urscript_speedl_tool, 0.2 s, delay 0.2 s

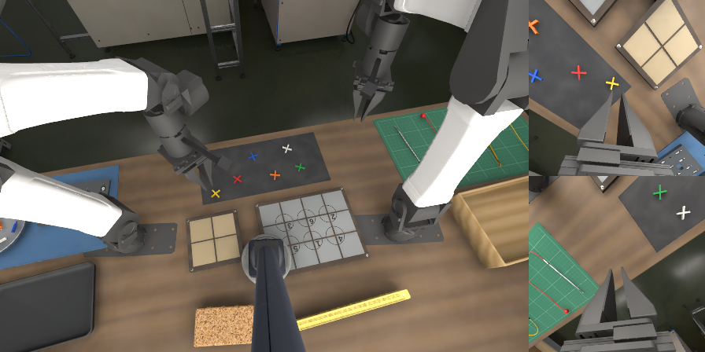R 223 472 394, -5 97 -22, -96 2 27, 15. L -131 519 238, 13 97 -20, -70 -6 -71, 15. Camera 571, 0 89 45, 100 0 0

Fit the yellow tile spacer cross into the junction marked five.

speedl(in_tool([0.000, 0.000, 0.000, 0.00, 0.00, 0.00]), a=5) # right
rq_move(204) # right
speedl(in_tool([-0.014, -0.015, 0.039, 0.11, 0.00, 0.06]), a=5) # left
rq_move(206) # left
